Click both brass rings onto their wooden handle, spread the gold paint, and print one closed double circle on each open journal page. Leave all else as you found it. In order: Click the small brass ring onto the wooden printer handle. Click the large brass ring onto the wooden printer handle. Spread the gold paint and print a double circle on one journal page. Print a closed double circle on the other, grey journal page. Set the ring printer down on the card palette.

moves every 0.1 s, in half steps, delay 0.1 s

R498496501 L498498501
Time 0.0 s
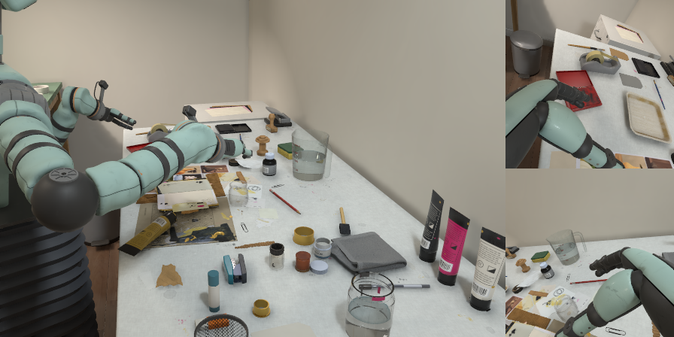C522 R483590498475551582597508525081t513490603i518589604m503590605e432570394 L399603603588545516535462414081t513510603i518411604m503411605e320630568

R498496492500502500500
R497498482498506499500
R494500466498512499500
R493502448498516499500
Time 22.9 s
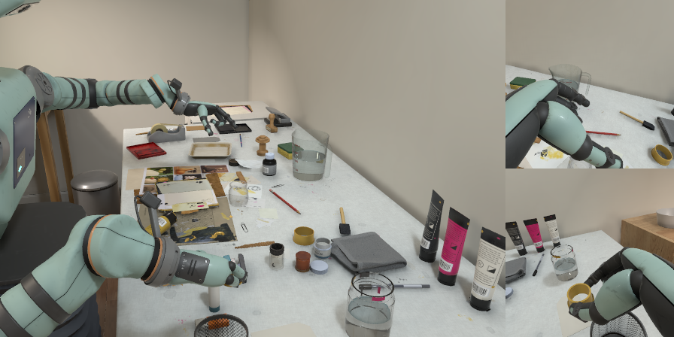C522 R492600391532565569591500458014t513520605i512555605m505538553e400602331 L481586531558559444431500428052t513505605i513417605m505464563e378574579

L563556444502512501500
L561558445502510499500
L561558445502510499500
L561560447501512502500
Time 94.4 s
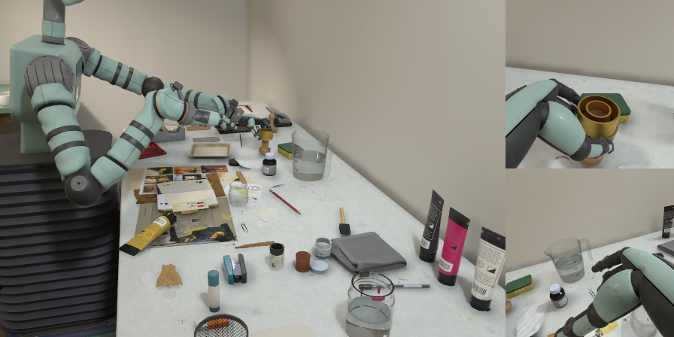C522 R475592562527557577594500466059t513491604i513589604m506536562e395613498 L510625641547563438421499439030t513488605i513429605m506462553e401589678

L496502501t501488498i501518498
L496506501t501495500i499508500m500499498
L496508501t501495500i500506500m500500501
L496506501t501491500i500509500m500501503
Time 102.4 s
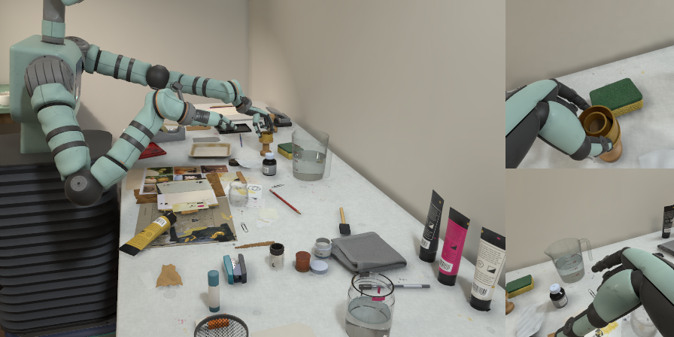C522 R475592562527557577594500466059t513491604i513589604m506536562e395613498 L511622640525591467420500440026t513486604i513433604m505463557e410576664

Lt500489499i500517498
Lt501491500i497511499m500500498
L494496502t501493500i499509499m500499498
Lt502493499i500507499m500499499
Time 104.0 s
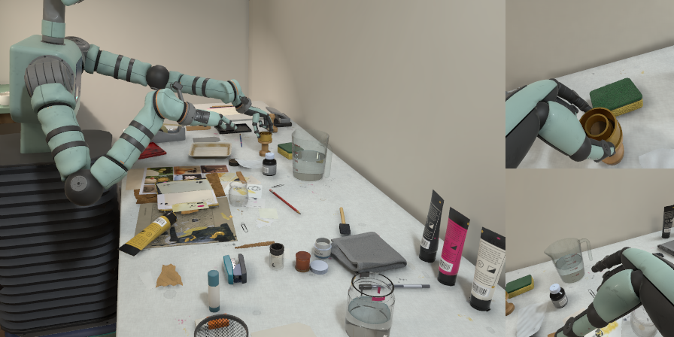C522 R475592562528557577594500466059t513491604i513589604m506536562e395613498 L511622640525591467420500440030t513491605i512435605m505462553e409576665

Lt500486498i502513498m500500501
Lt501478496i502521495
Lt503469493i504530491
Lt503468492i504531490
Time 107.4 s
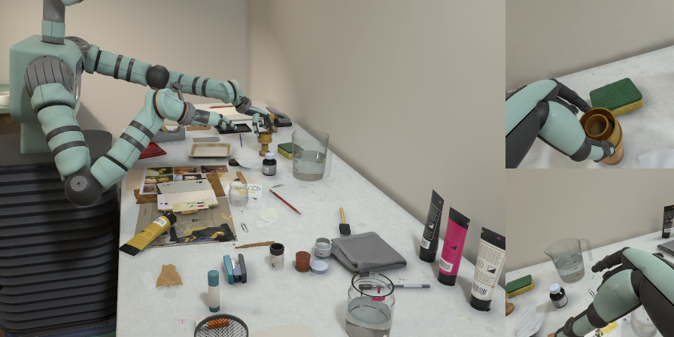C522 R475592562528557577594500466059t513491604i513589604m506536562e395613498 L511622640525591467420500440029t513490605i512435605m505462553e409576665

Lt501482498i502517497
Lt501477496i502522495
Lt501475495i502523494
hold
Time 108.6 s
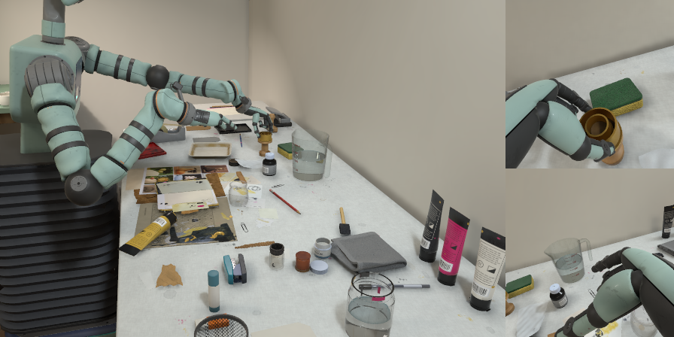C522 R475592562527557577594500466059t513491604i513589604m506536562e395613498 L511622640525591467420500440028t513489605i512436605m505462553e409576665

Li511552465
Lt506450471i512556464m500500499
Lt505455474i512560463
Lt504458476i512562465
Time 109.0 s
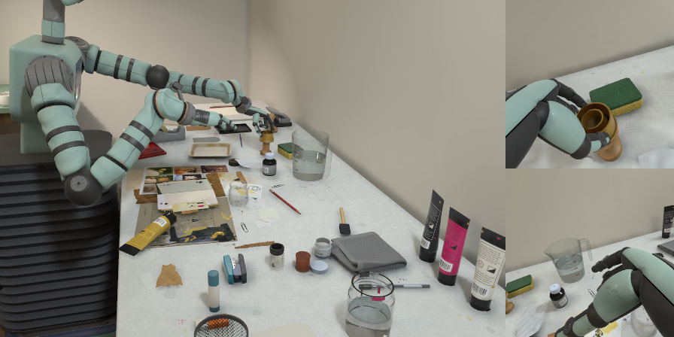C522 R475592562528557577594500466059t513491604i513589604m506536562e395613498 L510622640525591467420500440023t514479603i511426603m505462553e409576665

L494500502t503461479i511559472
L494504502t503463482i510557475
L494508500501500498500t502464483
L494510500t502465484
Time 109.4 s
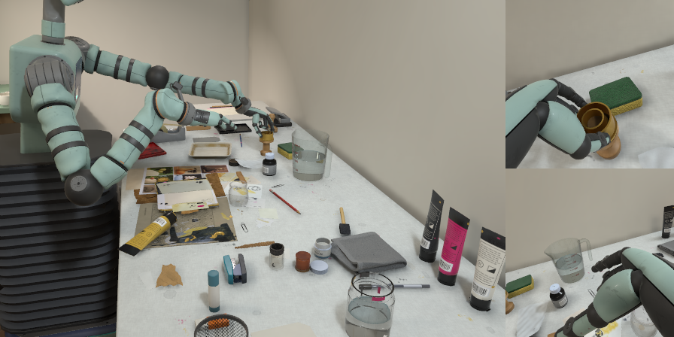C522 R475592562528557577594500466059t513491604i513589604m506536562e395613498 L510623640526591467420501440023t514480603i511426603m505462553e409576665

L494512502t501466485i509556476
L496510501500500500500
L496510501t501463483i509558473
Lt502460479i510560469
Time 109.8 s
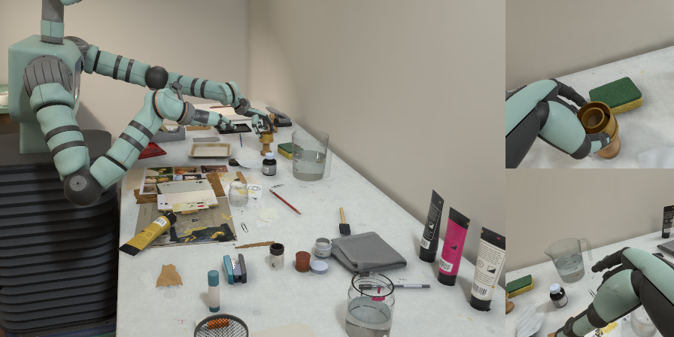C522 R475592562528557577594500466059t513491604i513589604m506536562e395613498 L510623640527591467420502440023t515480603i512426603m505462553e409577665

Lt503458476i510562465
Lt503457475i510562464
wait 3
Lt502459477i509563467
hold
Lt502460478i509562468
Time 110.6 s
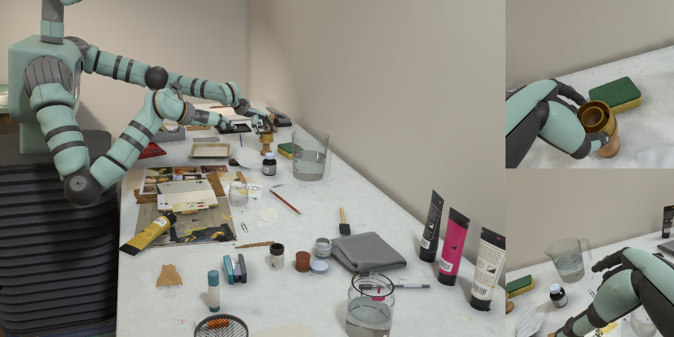C522 R475592562528557577594500466059t513491604i513589604m506536562e395613499 L510623640527590467420502440022t514478603i513425602m505462553e409577665

hold
Lt502461479i508562469
hold
hold
Lt502462480i508561470
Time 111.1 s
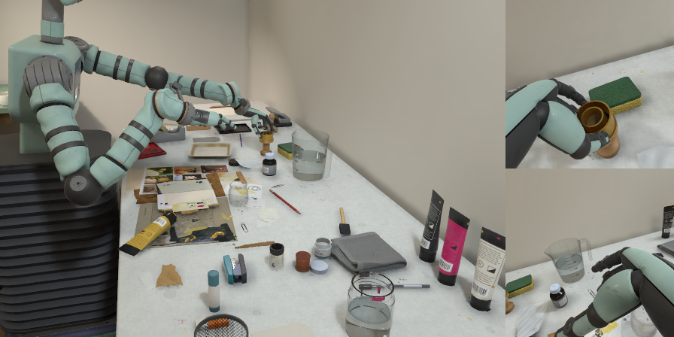C522 R475592562528557577594500466059t513491604i513589604m506536562e395613499 L510623640527590467420502440022t514479603i513425602m505462553e409577665

hold
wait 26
Lt501461480
hold
hold
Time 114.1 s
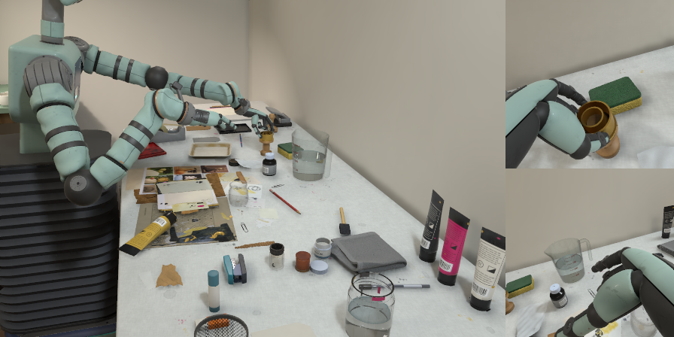C522 R475592562528557577594500466059t513491604i513589604m506536562e395613499 L510623640527590467420502440022t513479603i513425602m505462553e409577665

hold
hold
hold
hold
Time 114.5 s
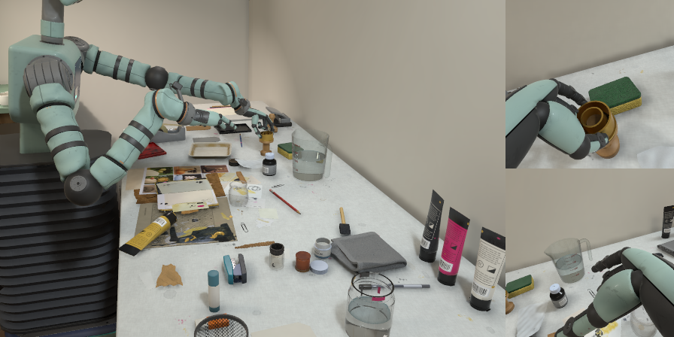C522 R475592562528557577594500466059t513491604i513589604m506536562e395613499 L510623640527590467420502440022t513479603i513425602m505462553e409577665

hold
hold
hold
hold
L497512503502500499500
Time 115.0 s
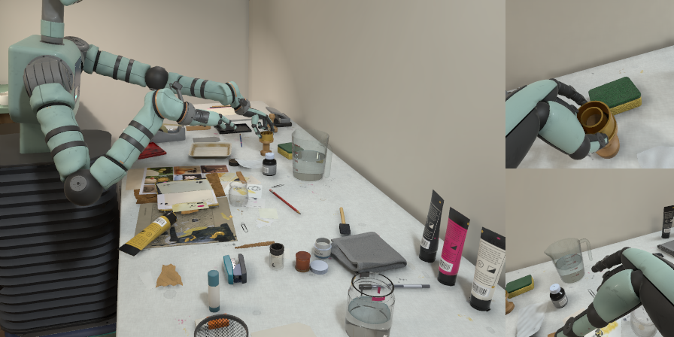C522 R475592562528557577594500466059t513491604i513589604m506536562e395613499 L510623640527590467420502440022t512479603i513425602m505462553e409577665

L494516502t503462480i507561471
L492520500502500499500
L492524500502500499500
L493524498502500499500t507459477i507560473
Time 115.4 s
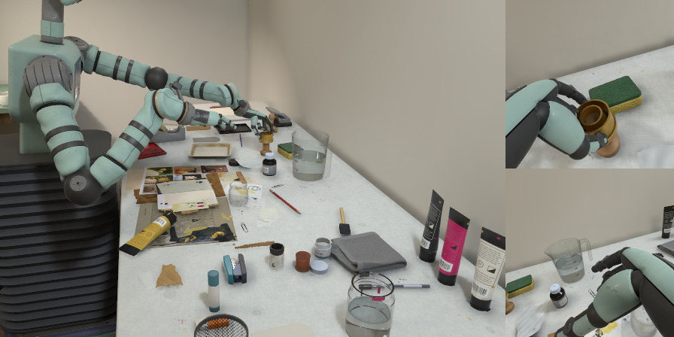C522 R475592562528557577594500466059t513491604i513589604m506536562e395613499 L509625640528591468420504440022t512478603i515425602m505462553e408578665

L493520498
L494520500t507458475i507563470
Lt506459474i508564469
hold
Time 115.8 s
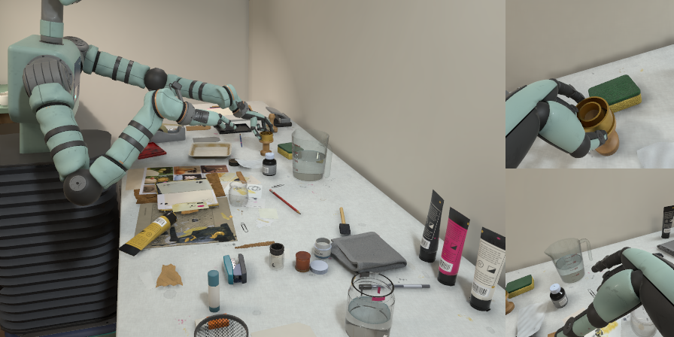C522 R475592562528557577594500466059t513491604i513589604m506536562e395613499 L509625639529591469420505440021t514475602i514422602m505462553e408579666

L496520501
Li509565469
hold
hold
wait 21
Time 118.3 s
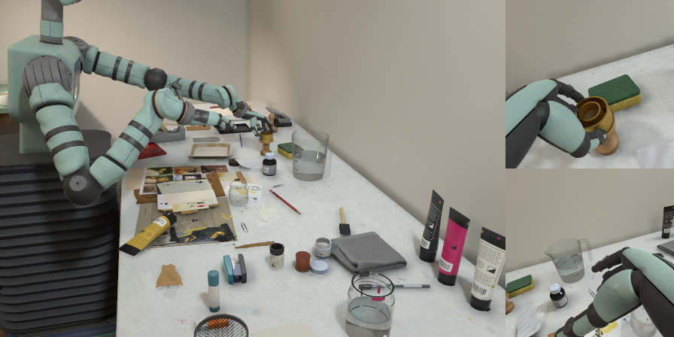C522 R475592562528557577594500466059t513491604i513589604m506536562e395613499 L509625639529591470420506440021t514474602i513421602m505462553e408579666

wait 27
L498516501
L499512502
L499508502
L497502503497498503500
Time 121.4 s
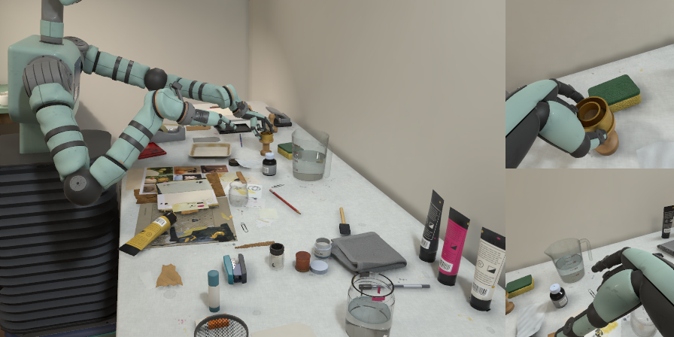C522 R475592562528557577594500466059t513491604i513589604m506536562e395613499 L509625639529591469420505440020t514475602i513421602m505462553e408579666

L497498503e504490499
L497496503497500503500
hold
hold
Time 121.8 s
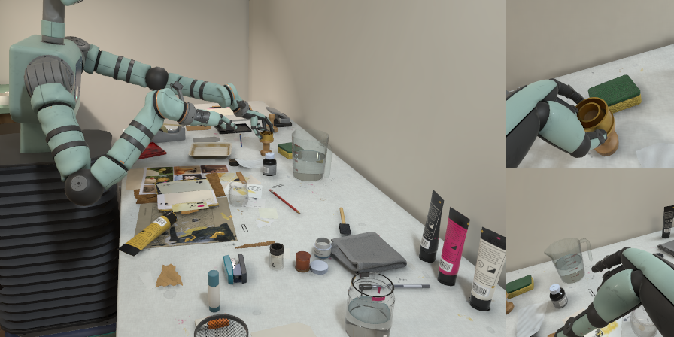C522 R475592562528557577594500466059t513491604i513589604m506536562e395613498 L509625639528591468420503440020t513475602i512421602m505462553e408578667

hold
hold
hold
L499498502t506464479i510562475
L499496504t504469485i508558482
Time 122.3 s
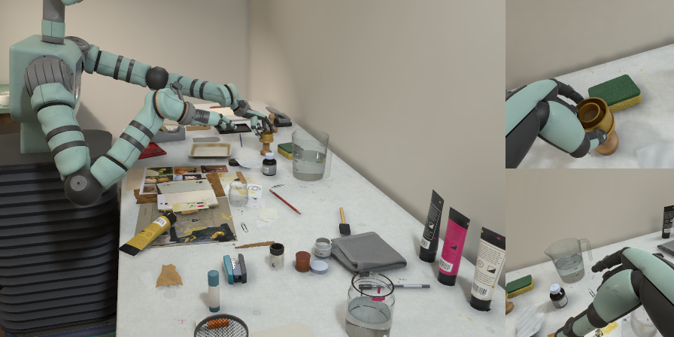C522 R475592562528557577594500466059t513491604i513589604m506536562e395613498 L509625640528591468420503440020t513475602i512421602m505462553e408578667

L499494504499500502500t503475489i507553487m500500499
L502492506t502480493i506547492
L504486505t502481493i505542493
L502482506499500502500t502479493i505535494
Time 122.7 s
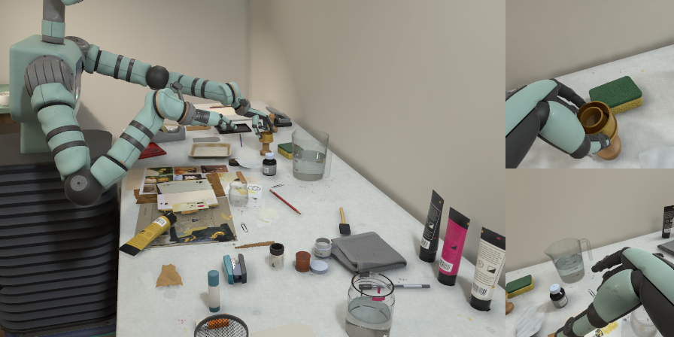C522 R475592562528557577594500466059t513491604i513589604m506536562e395613498 L511623640526591467420502440026t513486605i511432605m505462552e409576665

L500482506t502476493i505529494m500500501
L499484504t501476494i504526494
Li503526495
L496494501t502477495i503525495
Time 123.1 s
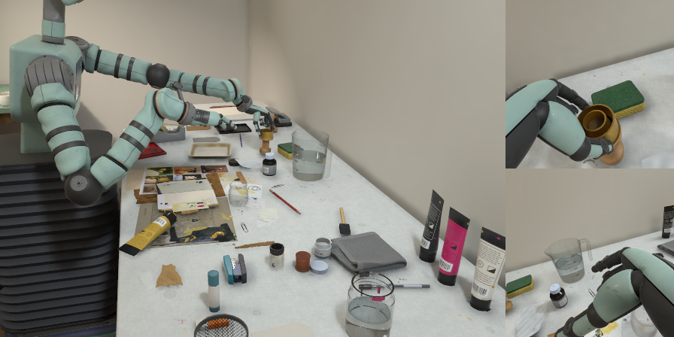C522 R475592562528557577594500466059t513491604i513589604m506536562e395613498 L511621641525591467420501440027t512487604i512433605m505462553e410574664

Lt501477495
Lt501478495
Li503524495
Lt503478496i502523495
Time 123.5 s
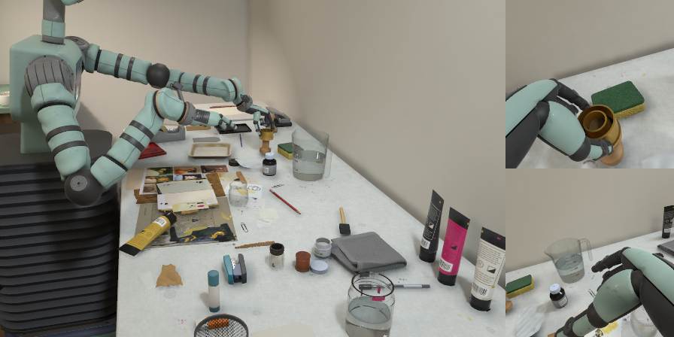C522 R475592562528557577594500466059t513491604i513589604m506536562e395613498 L511621641525591467420501440028t512488604i513433606m505462553e410574664

hold
hold
Lt503477495
hold
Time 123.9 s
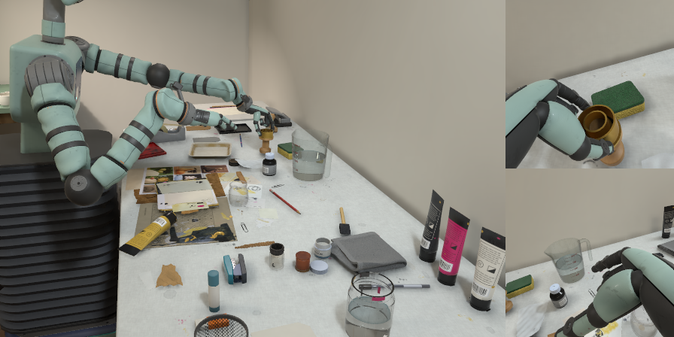C522 R475592562528557577594500466059t513491604i513589604m506536562e395613498 L511621641525591467420501440028t512488605i513434606m505462553e410574664

hold
hold
L494494502498500501500
hold
hold
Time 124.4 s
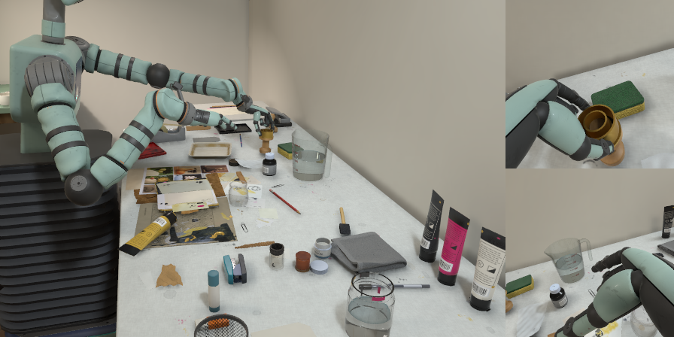C522 R475592562528557577594500466059t513491604i513589604m506536562e395613498 L511621641525591466420500440028t513488604i513433606m505462553e410574665

hold
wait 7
Lt503478496
hold
hold
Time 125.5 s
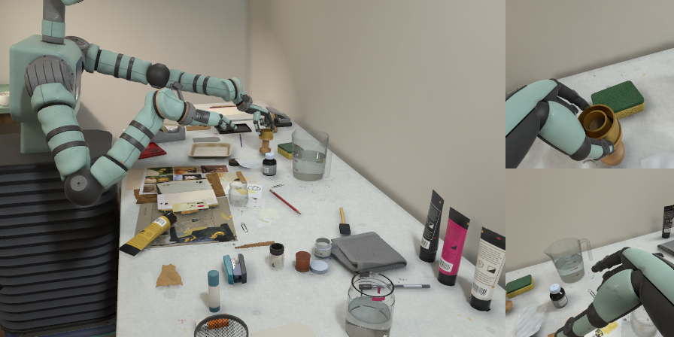C522 R475592562527557577594500466059t513491604i513589604m506536562e395613498 L511621641525591466420500440028t513488605i513434606m505462553e410574665

hold
Lt502477495
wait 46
L496490501
L494482502
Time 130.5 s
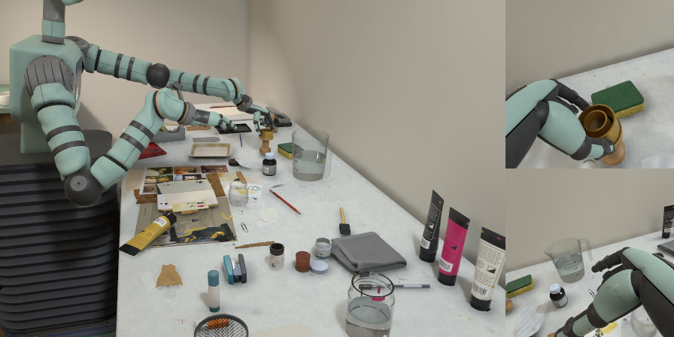C522 R475593562527557577594500466059t513491604i513589604m506536562e395613498 L511621641525591466420500440028t514488605i513434606m505462553e410574665

L486470502
L476464503
L459460504
L445458506
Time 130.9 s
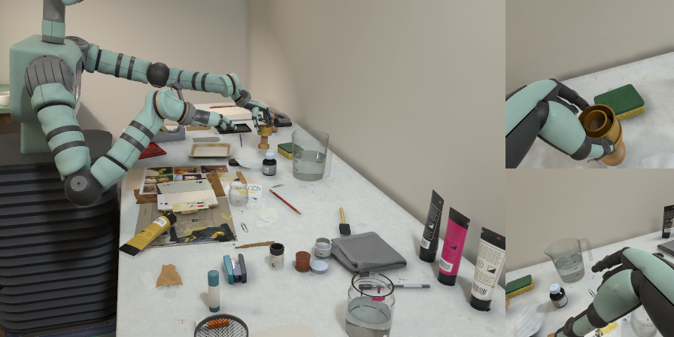C522 R475593562527557577594500466059t513491604i513589604m506536562e395613498 L509616641525591467420500440028t514488605i513434606m505462553e409574670

L440462507500500500500
L442468507t502478496
L455478503e485502536
L470484503
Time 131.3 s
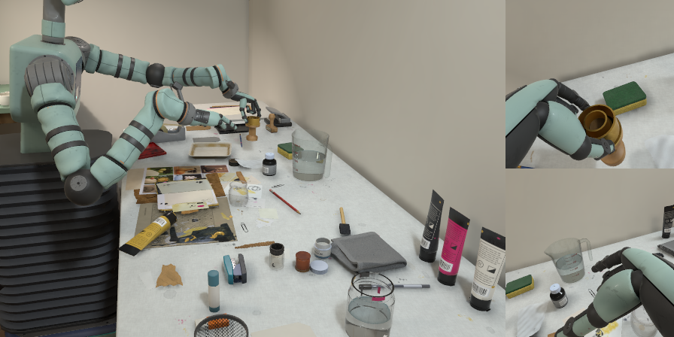C522 R475592562527557577594500466059t513491604i513589604m506536562e395613498 L497609642526591467420501440028t514488605i513434606m505462553e404577683

L484490503
hold
hold
hold
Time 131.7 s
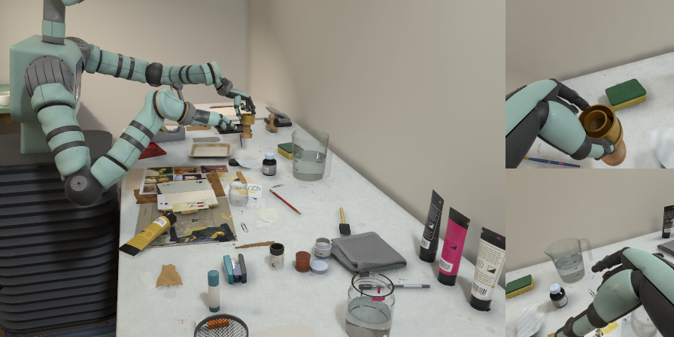C522 R475592562527557577594500466059t513491604i513589604m506536562e395613498 L494607643525591467420500440028t514488605i513434606m505462553e402577686

hold
L498496501t501477495
L500496500
hold
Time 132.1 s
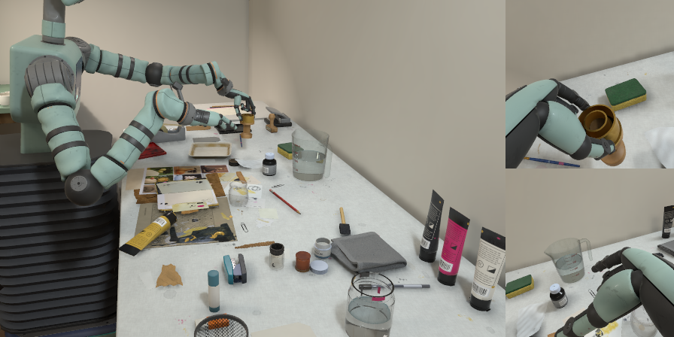C522 R475592562527557577594500466059t513491604i513589604m506536562e395613498 L494607643525591467420500440028t514488605i513434606m505462553e402577686

hold
L496496501
hold
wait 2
B497496500
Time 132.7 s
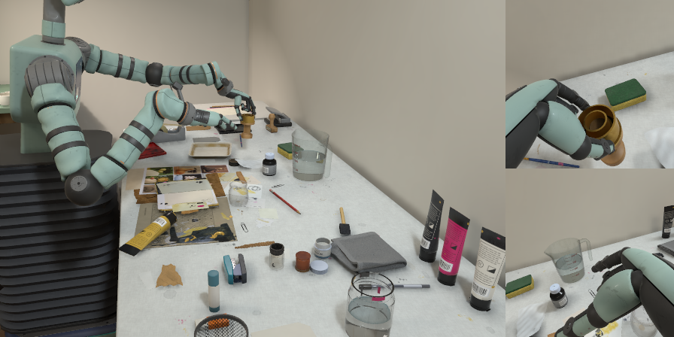C522 R475592562527557577594500466059t513491604i513589604m506536562e395613498 L494607643525591467420500440028t514488605i513434606m505462553e403577686

B488487500
B478475500
B470466499
B467462499
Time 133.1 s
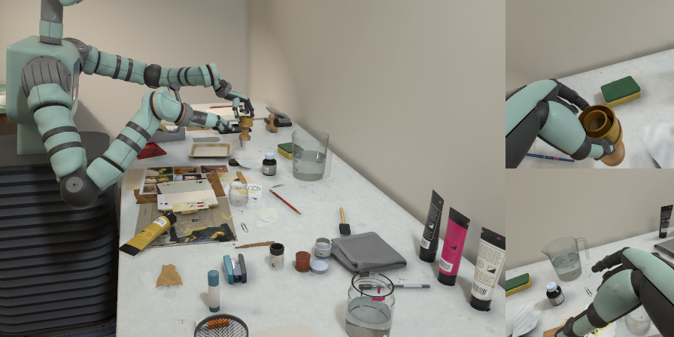C522 R472593558527558577594500466059t513491604i513589604m506536562e391613491 L491608638525591466420499440028t514488605i513434606m505462553e399577679

B468463499
B473469499
B482479500
L501502512 B492491500
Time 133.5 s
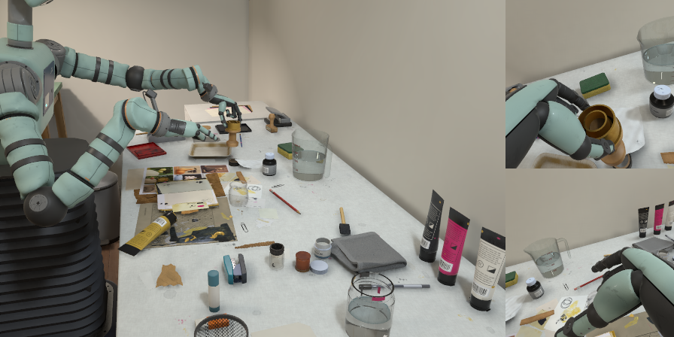C522 R461592534528557577594500466059t513491604i513589604m506536562e381613471 L480606614525591467420501440028t514488605i513434606m505462553e389577658

hold
hold
hold
hold
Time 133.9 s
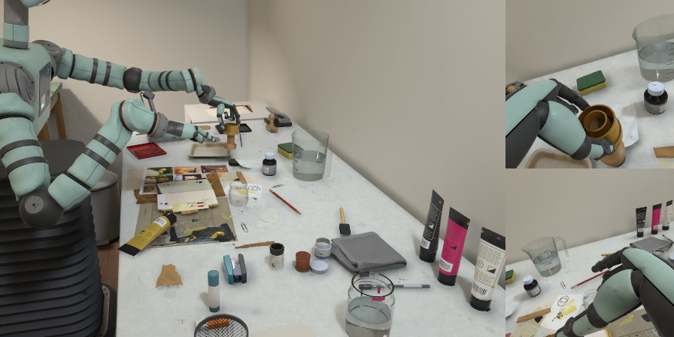C522 R462593535528558577594500466059t513491604i513589604m506536562e381613470 L481608615525591466420500440028t514488605i513434606m505462553e389577658

hold
hold
hold
hold
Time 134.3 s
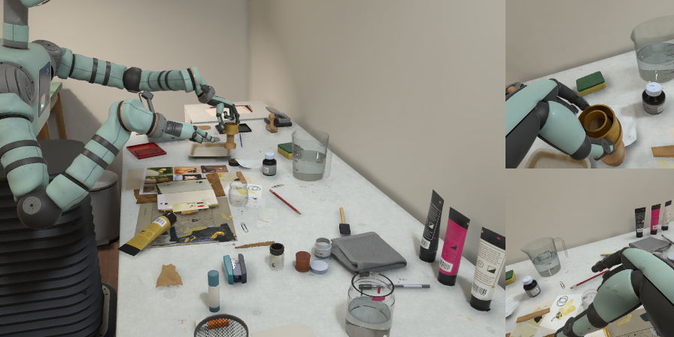C522 R461592533528557577594500466059t513491604i513589604m506536562e380613470 L480607613525591467420500440028t514488605i513434606m505462553e389577658

hold
hold
hold
hold
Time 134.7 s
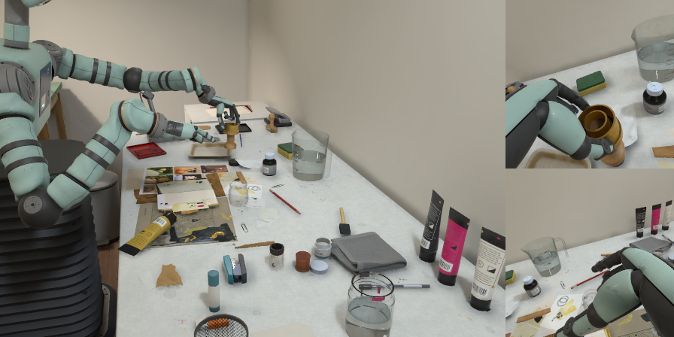C522 R461592534528558577594500466059t513491604i513589604m506536562e381613470 L480607614525591467420500440028t514488605i513434606m505462553e389577658

hold
Rm500500503
Rt500499500i503500500m499504517
Ri505500501m498518534
Ri506501500m499545537
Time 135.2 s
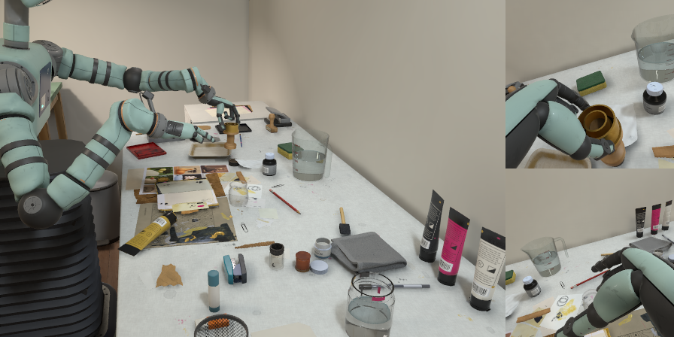C522 R461593534528558577594500466059t513490604i514588604m505536568e381613470 L480607614525591467420500440028t514488605i513434606m505462553e389577658

Rm500547524
Rm502535508
Rm502516500
hold
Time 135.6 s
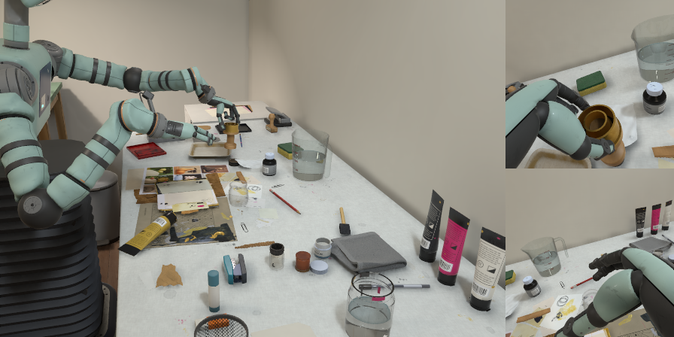C522 R461592534528557577594500466081t513490603i520589604m505586606e381613470 L480607614525591467420500440028t514488605i513434606m505462553e389577658

Rt500502501i500495502m500498500
Rt500507501i500491501m500491500 L494494500496500499500
Rt500511501i500492501m500488500 L492492500491500498500
Rt500510501m500495500 L487488500483498499500
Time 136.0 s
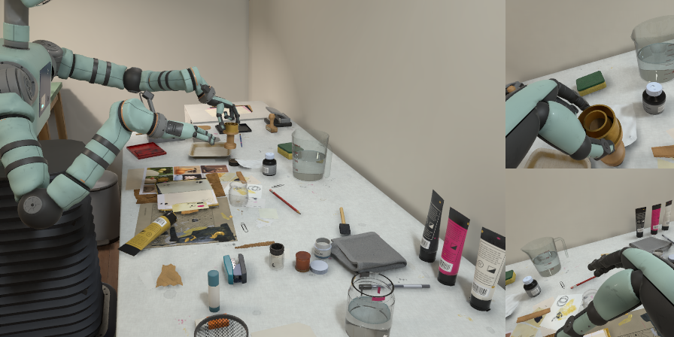C522 R461593534528557577594500466081t513492604i520585606m505585605e381613470 L480607614525590465420499440028t514488605i513434606m505462553e389577658

Rt500505500i500496500m500496500 L484484496477498499500
Rt500499499 L480484495470498498500
Rt500498499 L477484494464498498500
R495496506504500501500t500498500i501500500 L477482494462498497500
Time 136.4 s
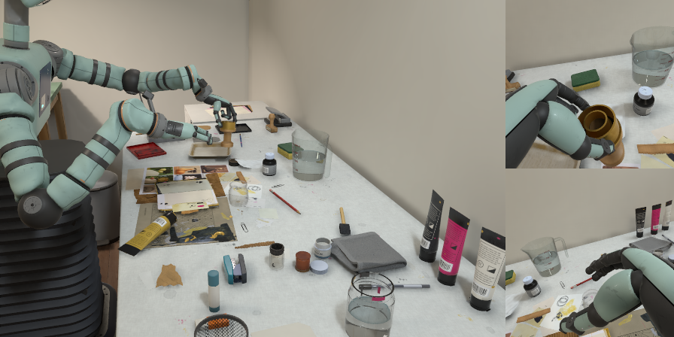C522 R461592534528557577594500466064t513501605i520578606m505578605e381613470 L477605612527583451421490440028t513488605i513434606m505462553e386580662

R495498512509500502500t500505500i500498500m500497500 L477482494463496496500
R493498519515500502500t500503500i500499500m500499500 L477482494464496498500
R491498528523498501500t500503500i500498500m500498500 L477482492462498499500
R491500534530498502500t500499500i500501500m500501500 L477482492462498497500
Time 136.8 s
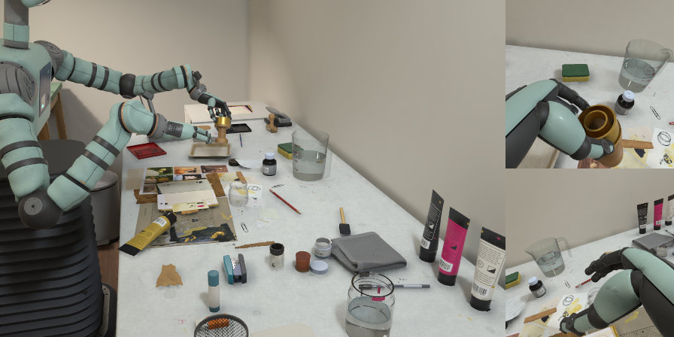C522 R460592537527550582594505466061t513503605i520576606m505576605e379616473 L472600610530563428422473444028t513488605i513434606m505462553e379586668

R488502539535498504500i500501500 L477484492463498496500
R488500543535498504500 L477484492464498498500
R488500543535498504500 L477484492464498498500
R488502543537498504500 L476484490462496497500
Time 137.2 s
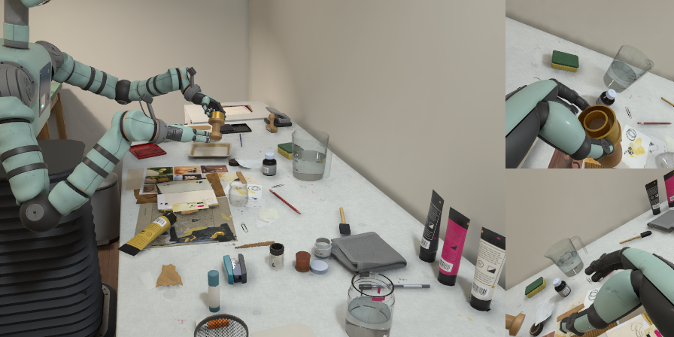C522 R458593545524532592594514470062t513502605i520577606m505576605e375621480 L468597607532543416422461451028t513488605i513434606m505462553e374591669

R490502543537500504500 L476484490462496497500
R489502541537500504500 L476484490464498498500
R488502543537498504500 L476484488464498498500
R488502543537498504500 L478486488463498496500
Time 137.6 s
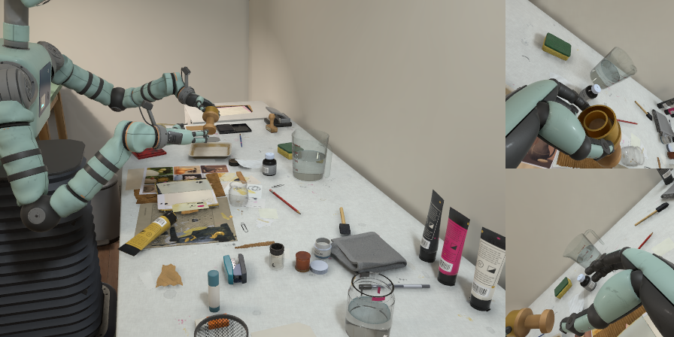C522 R456593556523502597594526477062t513502605i520577606m505576605e367628494 L463593605535514407423449463028t513488605i513433606m505462553e366600669

R488502543535498504500e481510528 L478486488463498496500t503478496
R490502543535498504500e490504507 L478486488462496497500
R490502543537498504500e493502504 L477484486462496497500
R488502543537498504500e496502507 L477488486464498498500
